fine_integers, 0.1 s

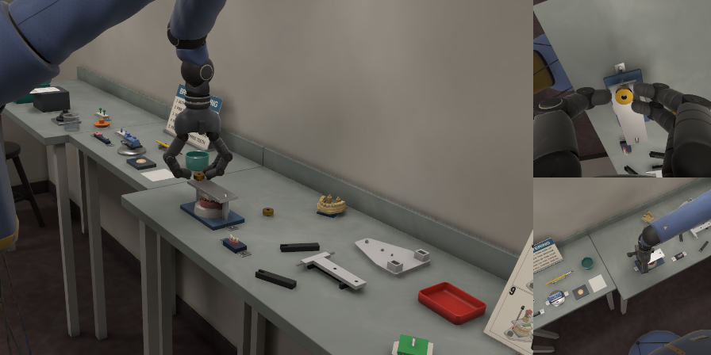R 609 -38 902, 0 0 -100, 97 -24 0, 30, tips 0 -27 159, 15 26 160, -15 26 160. Camera -22 -1300 1413, 52 78 -34, 84 -54 4
60919,-3782,90216,24728,19334,29,3015,0,-2699,15866,1517,2561,16028,-1517,2571,16014

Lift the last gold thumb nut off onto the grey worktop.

60962,-3749,90237,27368,15286,50,2998,0,-2689,15872,1517,2548,16047,-1517,2635,15994
